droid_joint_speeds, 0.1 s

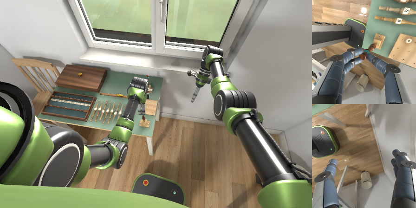R joints -13 55 26 14 -113 23, 681 -56 287, 9 1 -100, 99 -14 9, 126, tips 0 -75 146, 12 74 147, -12 74 147. L joints 2 9 87 -3 -81 -168, 494 229 186, -41 -11 -91, 88 23 -42, 6, tips 0 13 145, 12 -11 147, -12 -10 146. Torso joints 825. Camera 100 20 1034, 48 15 -86, 29 -96 0

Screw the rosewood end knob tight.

[0.00, 0.00, -0.01, 0.00, 0.00, 0.00, 0.00, 0.000, 0.000, 0.000, 0.000, 0.000, 0.000, 0.000, 0.000, 0.000, 0.00, 0.00, 0.00, 0.00, 0.00, 0.00, 1.00, 0.000, -0.020, -0.011, 0.000, 0.000, 0.000, 0.000, 0.000, 0.000, 0.000]
